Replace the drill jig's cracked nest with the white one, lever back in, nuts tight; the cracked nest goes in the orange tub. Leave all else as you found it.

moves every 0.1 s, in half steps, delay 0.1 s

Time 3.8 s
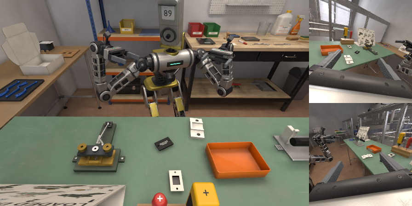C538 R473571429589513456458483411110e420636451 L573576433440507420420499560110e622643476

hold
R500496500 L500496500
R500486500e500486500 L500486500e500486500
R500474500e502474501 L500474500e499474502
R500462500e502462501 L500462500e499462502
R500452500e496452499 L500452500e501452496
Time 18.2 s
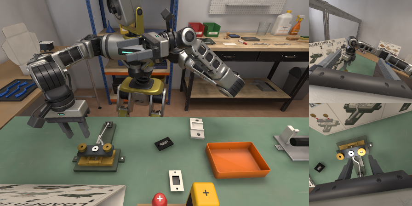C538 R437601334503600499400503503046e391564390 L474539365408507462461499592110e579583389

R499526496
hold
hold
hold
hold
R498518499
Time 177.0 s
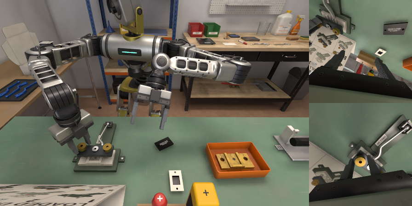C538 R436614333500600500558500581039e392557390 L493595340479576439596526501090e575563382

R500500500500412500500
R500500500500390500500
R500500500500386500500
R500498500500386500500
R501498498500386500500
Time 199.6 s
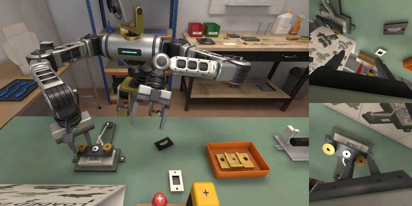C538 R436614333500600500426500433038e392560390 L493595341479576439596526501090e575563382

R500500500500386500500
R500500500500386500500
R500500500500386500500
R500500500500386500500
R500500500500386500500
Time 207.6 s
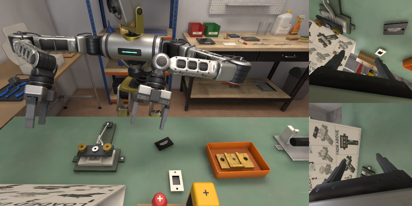C538 R399595341491577436467558574090e352552426 L493595340480576439596526501090e575563382

hold
hold
hold
hold
hold
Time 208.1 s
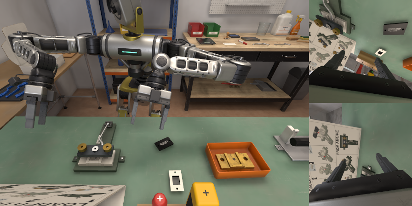C538 R399595341491577436467558574090e352552426 L493595340479576439596526501090e575563382

done
